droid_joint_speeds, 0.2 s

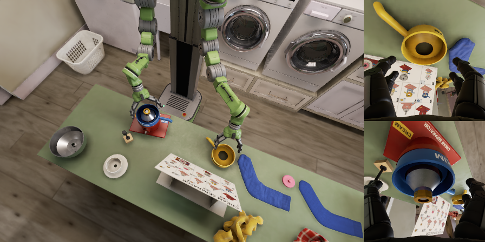R joints -19 12 38 72 56 -121 -76, 599 45 159, 30 37 -88, -78 62 0, 126, tips 19 -90 137, 18 89 137, -18 89 137, -18 -89 137. L joints 40 17 43 49 41 -99 -82, 591 562 118, 45 14 -88, -28 96 1, 117, tips 18 66 147, 18 -66 146, -18 -66 147, -18 66 147. Torso joints 765. Base. Camera 981 417 1080, -40 -15 -90, -41 91 3

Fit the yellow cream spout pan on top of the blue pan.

[0.05, -0.04, 0.46, -0.05, 0.42, -0.61, 0.44, 0.00, 0.000, 0.000, 0.000, 0.000, 0.000, 0.000, 0.000, 0.000, 0.000, 0.000, 0.000, 0.000, 0.00, 0.01, 0.00, 0.00, 0.00, 0.00, 0.00, 0.07, 0.000, 0.000, 0.000, 0.000, 0.000, 0.000, 0.000, 0.000, 0.000, 0.000, 0.000, 0.000, -0.001, 0.000, 0.000, 0.00]
